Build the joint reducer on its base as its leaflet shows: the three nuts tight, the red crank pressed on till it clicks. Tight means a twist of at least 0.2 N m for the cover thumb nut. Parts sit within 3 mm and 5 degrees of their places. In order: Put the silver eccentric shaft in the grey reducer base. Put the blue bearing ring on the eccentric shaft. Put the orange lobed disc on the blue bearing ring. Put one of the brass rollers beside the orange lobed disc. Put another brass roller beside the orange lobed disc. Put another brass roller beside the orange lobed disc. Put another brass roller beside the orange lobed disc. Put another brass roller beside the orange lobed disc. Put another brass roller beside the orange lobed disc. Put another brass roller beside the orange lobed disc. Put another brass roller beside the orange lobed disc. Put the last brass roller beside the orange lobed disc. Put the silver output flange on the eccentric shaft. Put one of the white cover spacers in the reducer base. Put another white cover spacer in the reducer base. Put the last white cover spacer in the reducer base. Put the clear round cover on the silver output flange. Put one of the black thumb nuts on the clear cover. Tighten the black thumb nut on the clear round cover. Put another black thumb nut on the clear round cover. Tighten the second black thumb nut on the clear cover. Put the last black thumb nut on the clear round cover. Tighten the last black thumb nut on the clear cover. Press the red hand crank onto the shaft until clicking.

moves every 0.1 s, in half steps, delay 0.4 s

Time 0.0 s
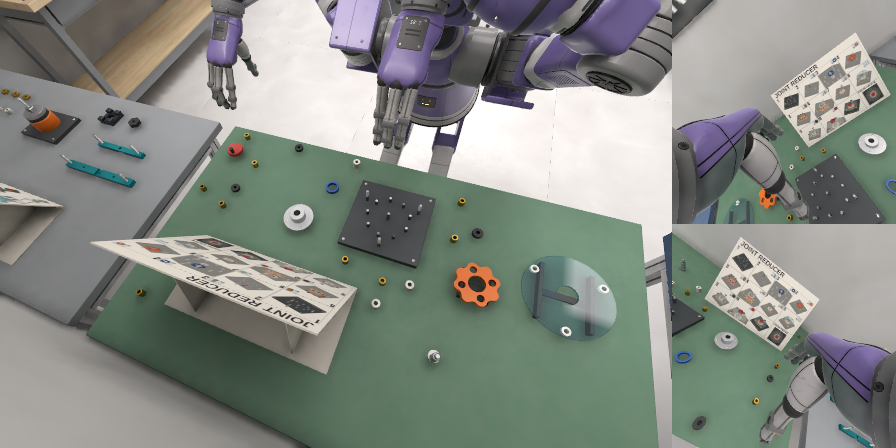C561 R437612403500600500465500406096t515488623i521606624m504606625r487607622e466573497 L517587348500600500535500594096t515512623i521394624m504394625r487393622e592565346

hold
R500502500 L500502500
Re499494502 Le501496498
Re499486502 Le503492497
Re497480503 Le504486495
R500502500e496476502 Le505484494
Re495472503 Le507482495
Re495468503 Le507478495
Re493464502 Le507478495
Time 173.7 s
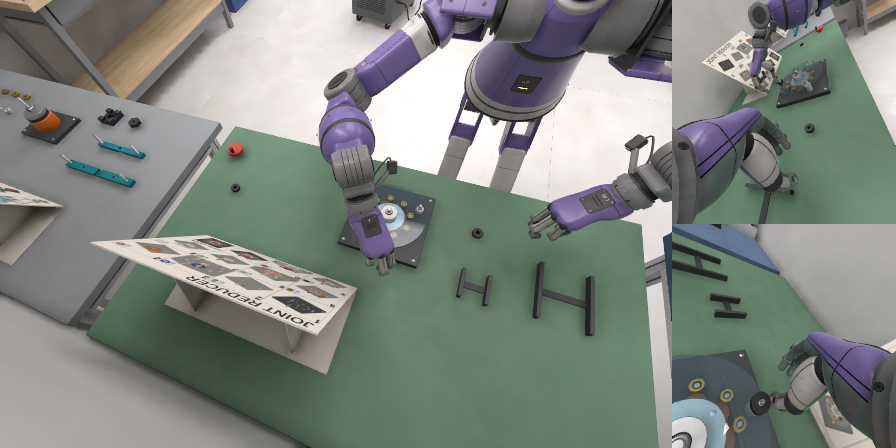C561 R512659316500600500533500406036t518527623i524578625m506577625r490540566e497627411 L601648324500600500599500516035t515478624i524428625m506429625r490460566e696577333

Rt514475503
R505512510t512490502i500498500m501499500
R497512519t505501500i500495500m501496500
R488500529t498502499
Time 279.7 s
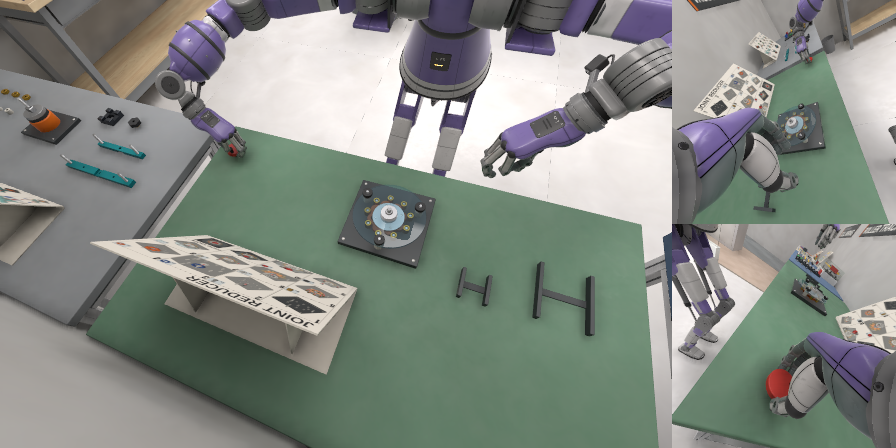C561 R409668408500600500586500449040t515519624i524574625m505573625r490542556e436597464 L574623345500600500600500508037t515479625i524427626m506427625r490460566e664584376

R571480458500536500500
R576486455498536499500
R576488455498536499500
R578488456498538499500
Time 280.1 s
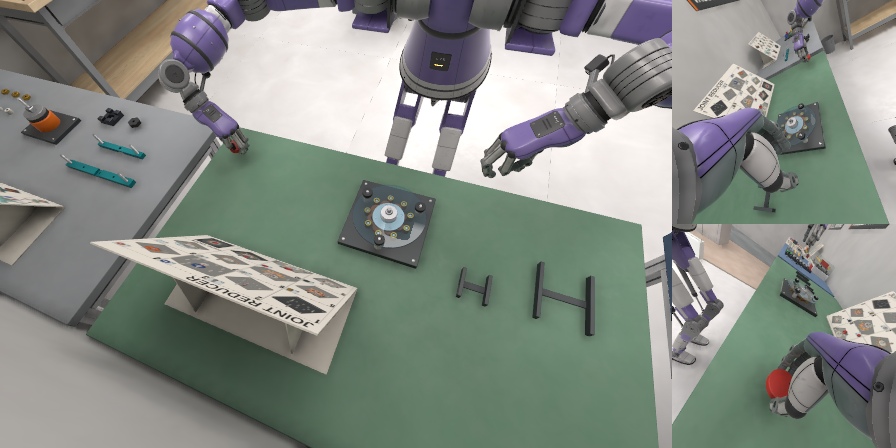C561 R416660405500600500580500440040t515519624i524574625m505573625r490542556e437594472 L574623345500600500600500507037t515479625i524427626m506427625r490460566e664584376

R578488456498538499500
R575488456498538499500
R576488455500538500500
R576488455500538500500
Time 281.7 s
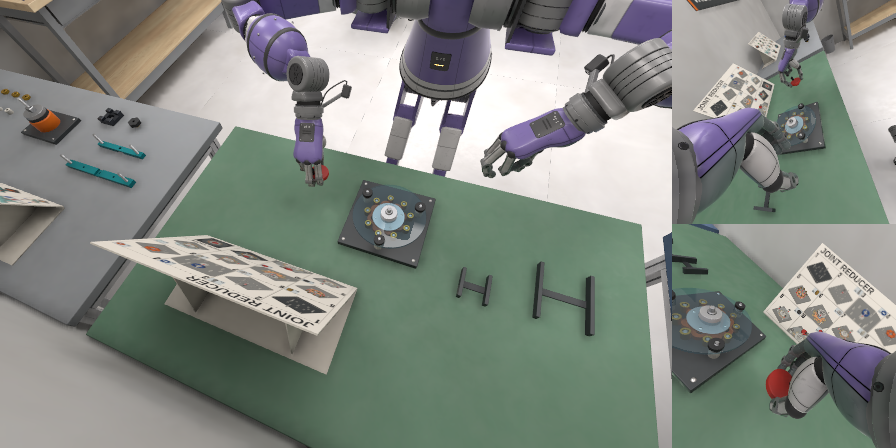C561 R480649367500600500484500401040t515519624i524574625m505573625r490542556e437594451 L574623345500600500600500507037t515479625i524427626m506427625r490460566e664584376

R575488456500538500500
R575490456500536500500
R569496460500534500500e583500413
R563504464500530500500e578494428
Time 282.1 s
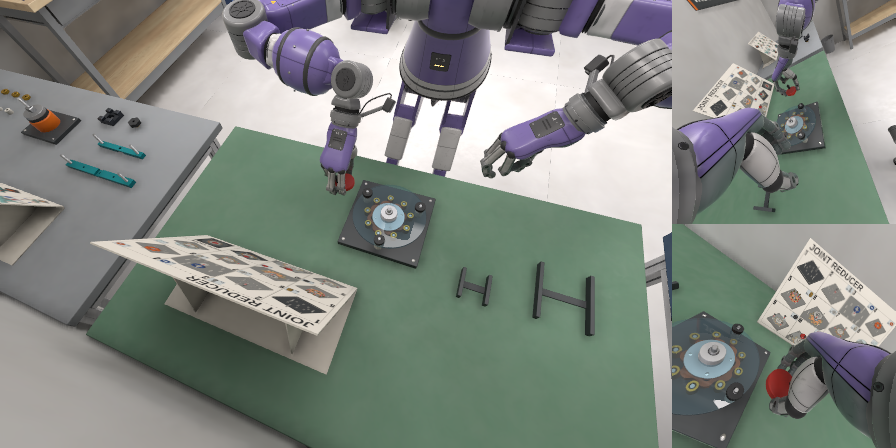C561 R496647358500600500457500410040t515519624i524574625m505573625r490542556e445594424 L574623345500600500600500507037t515479625i524427626m506427625r490460566e664585376

R552512471499524502500e570486444
R534522482500516500500e546494466
R518526489500508500500
R505520497
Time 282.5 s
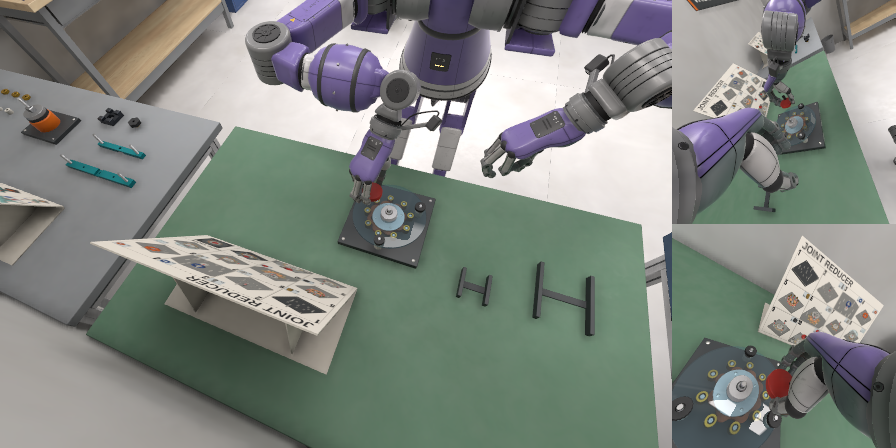C561 R510645350501600500437500422040t515519624i524574625m505573625r490542556e461595403 L574623345500600500600500507037t515479625i524427626m506427625r490460566e664585376

hold
R500500500
hold
hold
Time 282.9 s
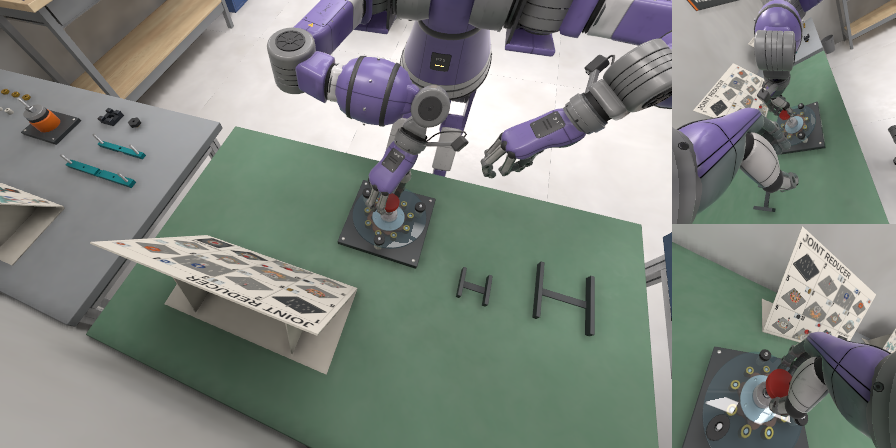C561 R520648344500600500425500434040t515519624i524574625m505573625r490542556e472594395 L574623345500600500600500507037t515479625i524427626m506427625r490460566e664585376

R501506498
R503512500
R503516500500502500500
R500518500
R500520500
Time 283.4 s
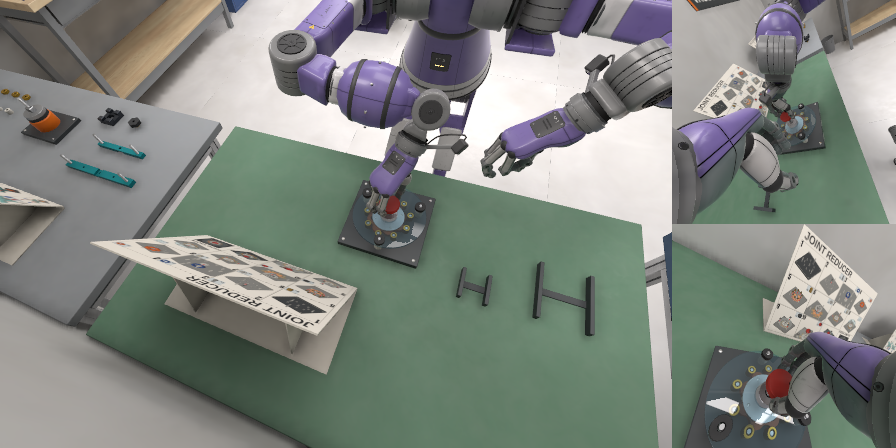C561 R520650344500600500425500434040t515519624i524574625m505573625r490542556e472594395 L574623345500600500600500507037t515479625i524427626m506427625r490460566e664585376

R500522500t502536488i497480494m501483494r500501500
R500522500
R499526502
R499526502t504536488i498482496m500483494
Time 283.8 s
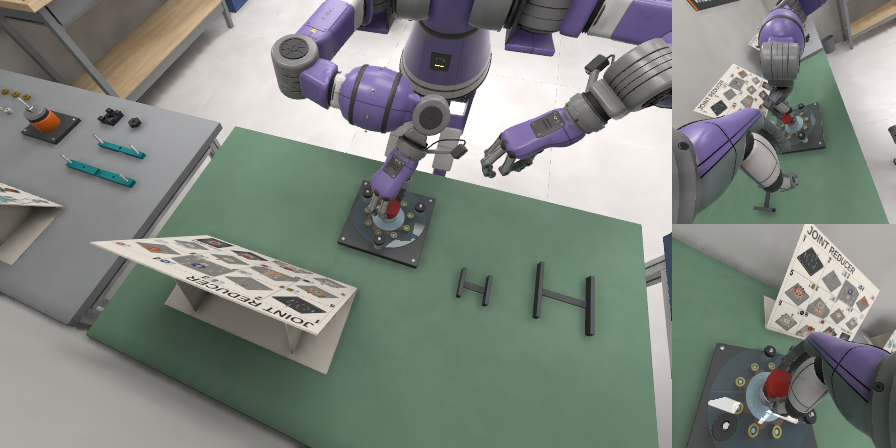C561 R521653344500600500425500434040t515519624i524574625m505573625r490542556e473596394 L574623345500600500600500507037t515479625i524427626m506427625r490460566e664585376

hold
hold
R499512502503494500500
R499500502503488500500
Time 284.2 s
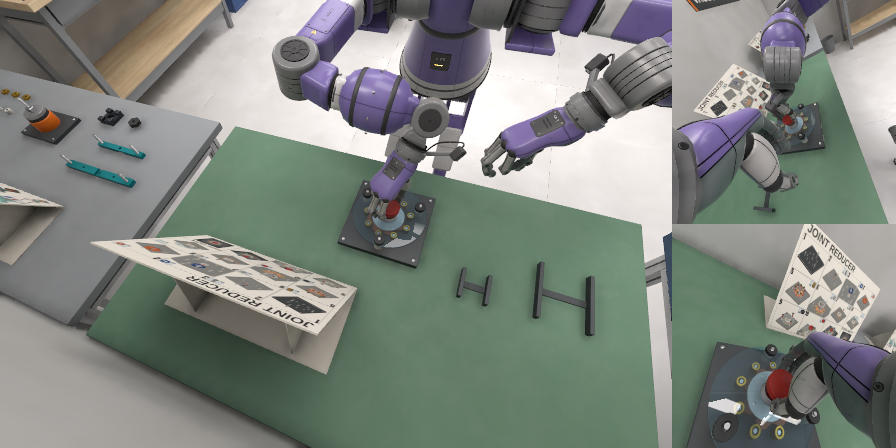C561 R521655344500600499424499435040t514518624i523573625m506572624r490543556e473598394 L574623345500600500600500507037t515479625i524427626m506427625r490460566e664585376

R500490500503486500500
R500482500500486500500e489482506
R502482501e495482503
R502490501500496500500 L502500501
hold
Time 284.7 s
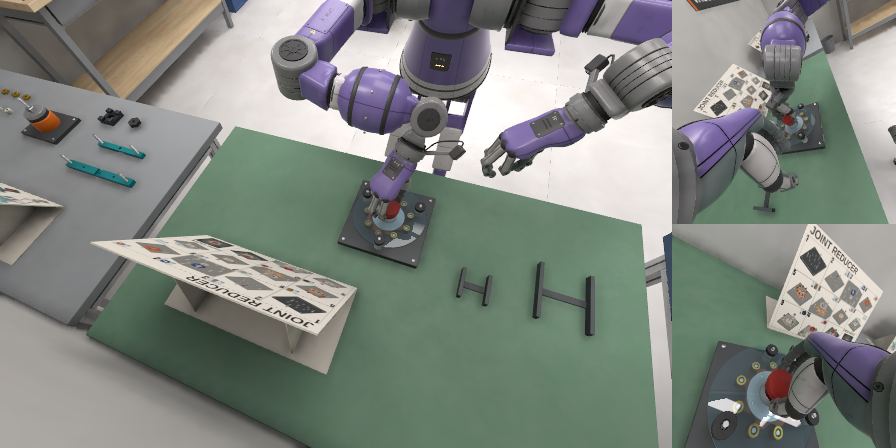C561 R520654344500600500427500432040t515518624i524573625m505572624r490543556e472597395 L574623345500600500600500507037t515479625i524427626m506427625r490460566e664585376

hold
R500502500t502528493i499486497m500487496
R500510500t501510499i500495499m500495499
Rt500499500i500501500m500501500
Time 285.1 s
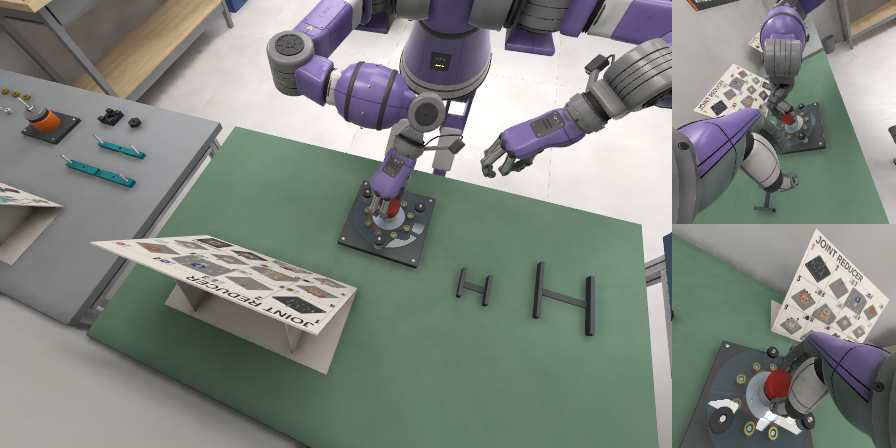C561 R521653344500600500432500427040t515518624i524573625m505573625r490543556e471595396 L574623345500600500600500507037t515479625i524427626m506427625r490460566e664585376

Rt500499500i499502500
R500498500t500499500i499502500m500502500
R500496500t500499500i500502500m500502500
Rt500495500i500505500m500506500r500499501
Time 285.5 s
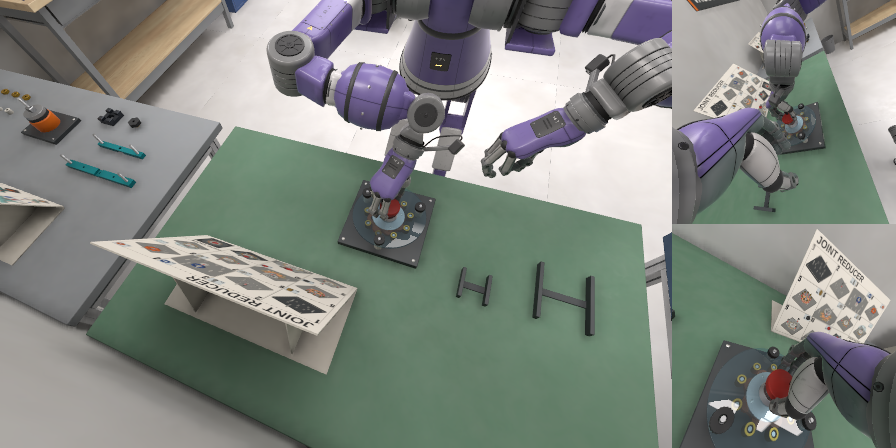C561 R521653344500600500432500427041t514518624i524573625m505573625r490543556e470596396 L574623345500600500600500507037t515479625i524427626m506427625r490460566e664585376

R499496502t500492500i500509500m501510500r500499505
R499480502t501494500i500507500m501507500r500499505
R496462505500498500500m501504500r500499505
R484452515500490500500r500499505
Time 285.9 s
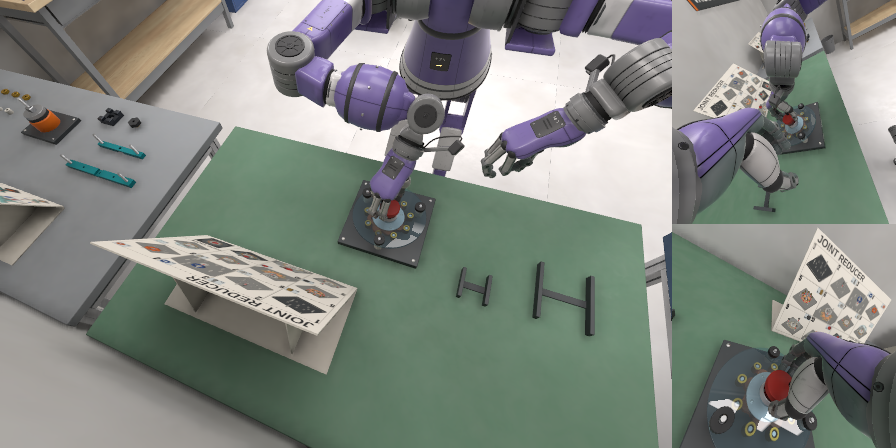C561 R521653344500600500432500427045t514515624i524576625m505575625r490543556e470596396 L574623345500600500600500507037t515479625i524427626m506427625r490460566e664585376

R468452528500480500500t500501500r500499504e452466538
R455454540500472500500r500499503e436466556
R448462548500468500500e427474572
R446468551501466498500e428480583
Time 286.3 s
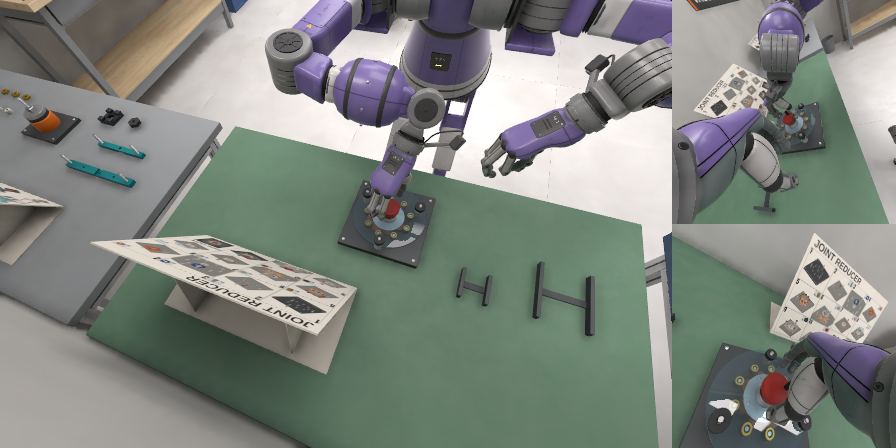C561 R520649344500600500432500426060t515509624i524584625m506584625r490542561e470594396 L574623345500600500600500507037t515479625i524427626m506427625r490460566e664585376

R446468551501464498500
R444470552500464500500
R443470551500464500500
R443470551502464501500
